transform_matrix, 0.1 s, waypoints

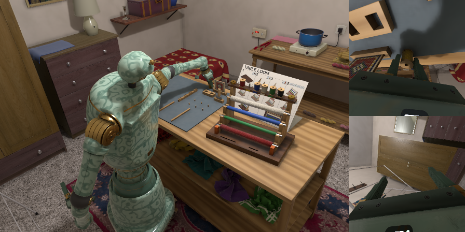R -229 -271 667, -79 45 41, -14 52 -85, 110. L 200 835 818, 24 25 -94, -72 69 0, 34. Base. Camera 798 -874 1767, -40 73 -56, 90 44 -7
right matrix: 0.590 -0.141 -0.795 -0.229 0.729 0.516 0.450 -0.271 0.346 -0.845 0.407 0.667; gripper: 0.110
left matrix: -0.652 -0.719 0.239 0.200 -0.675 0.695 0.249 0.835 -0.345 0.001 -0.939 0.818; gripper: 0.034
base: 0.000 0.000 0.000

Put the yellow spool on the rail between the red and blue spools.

right matrix: 0.586 -0.133 -0.799 -0.229 0.729 0.516 0.449 -0.271 0.353 -0.846 0.400 0.667
left matrix: -0.653 -0.718 0.240 0.199 -0.673 0.696 0.251 0.835 -0.347 0.002 -0.938 0.818; gripper: 0.000
base: -0.001 0.000 0.000
